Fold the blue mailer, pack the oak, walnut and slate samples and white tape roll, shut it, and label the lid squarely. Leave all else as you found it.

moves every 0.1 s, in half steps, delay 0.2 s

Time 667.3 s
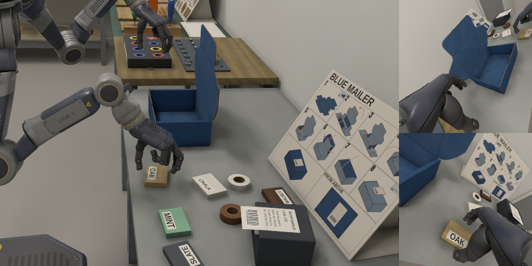C527 R481656497500600500600500501070t515504625i524591626m506587626r491540566l479539559e391645478 L467616623508600496410508542082t515502624i523405626m506405625r490460566l479461559e393626638

Rt500503500i500496500m500495500
Rt500503500i500496500m500494500
Rt500503500i500496500m500494500
Rt500503500i500496500m500494500
Rt500503500i500496500m500498500
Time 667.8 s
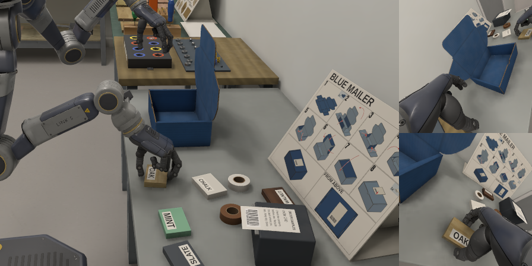C527 R481659497500600500600500501060t515508625i524585626m506579626r491540566l479539559e388646482 L467616623508600496410508542082t515502624i523405626m506405625r490460566l479461559e393626638

Rt500499500i500496500m500500499
Ri500495500
Ri500495500
Ri500494500
Ri500494500
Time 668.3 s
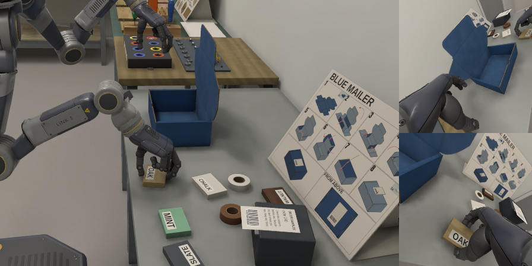C527 R481659497500600500600500501055t515508625i524579626m506577625r491540566l479539559e388646482 L467616623508600496410509542082t515502624i523405626m506405625r490460566l479461559e393626638

Rt500505500i500498500m500498500
Rt501515499i499495499m500494499r500500498l500500498
Rt501524498i499491498m500491498r500500497
Rt501524497i499489497m500490497l500500497
Rt501525496i499486497m499488497r500500497
